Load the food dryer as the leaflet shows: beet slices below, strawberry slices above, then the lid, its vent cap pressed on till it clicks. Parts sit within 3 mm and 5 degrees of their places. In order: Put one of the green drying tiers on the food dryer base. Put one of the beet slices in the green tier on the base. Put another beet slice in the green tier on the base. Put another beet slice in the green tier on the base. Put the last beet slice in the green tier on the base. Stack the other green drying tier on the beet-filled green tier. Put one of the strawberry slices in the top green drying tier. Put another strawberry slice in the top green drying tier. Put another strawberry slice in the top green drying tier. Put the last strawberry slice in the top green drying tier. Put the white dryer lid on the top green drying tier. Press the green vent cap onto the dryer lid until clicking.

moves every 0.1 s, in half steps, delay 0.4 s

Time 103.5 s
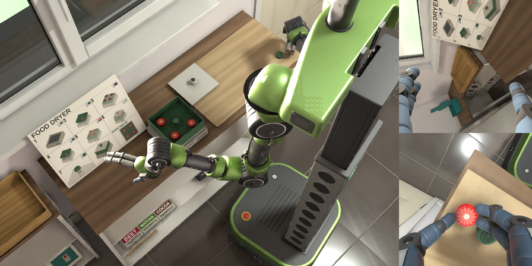C561 R590931599500600500479500402027t500478645i512522646m488522646e602860498 L417862415419554521549583474126t500575645i512426647m488426647e529860409

R380458419498496502500
R378462418498496502500
R378464418
R376466416498496500500
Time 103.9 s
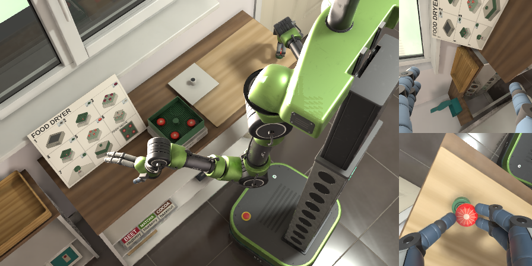C561 R576923589500600501480501402027t500478645i512522646m488521646e603860492 L417862415419554521549583474126t500575645i512426647m488426647e529860409

R376466416498496500500
R374468416498496502500
R374470416498496502500
R374472416498494502500
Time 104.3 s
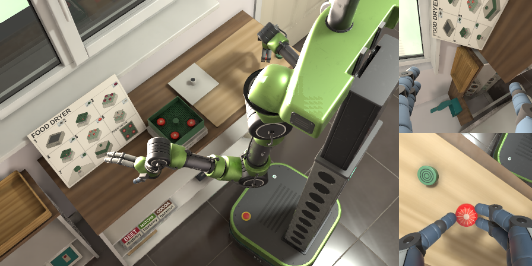C561 R557917577500600501482501402026t500478645i512522646m488521646e607860490 L417862415419554521549583474126t500575645i512426647m488426647e529860409

R376472416i500497500
R374474416498494500500
R374474416t500504499m500496499
R373476414498496500500i500497499
